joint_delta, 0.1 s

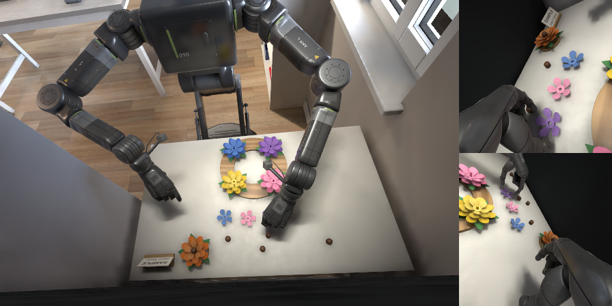R joints 73 48 -89 104 -121 46 -154, 491 -134 106, 0 0 -100, 78 63 0, 46, tips 15 5 124, 15 89 126, 6 43 74, -10 40 66, -21 39 59. L joints 71 40 -91 67 94 -36 -21, 592 213 44, -1 1 -100, -74 67 1, 32, tips 15 -14 124, 15 -79 125, 6 -43 74, -10 -40 66, -21 -39 59. Torso joints 312. Base. Camera 786 154 868, -49 -8 -87, 4 99 -12

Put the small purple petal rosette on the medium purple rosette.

R500500500499500500500500t500500500i500501500m500500500r500500499l500500500 L490497505492505508482499t500500500i500500500m500500500r500500500l500500500 B500500500
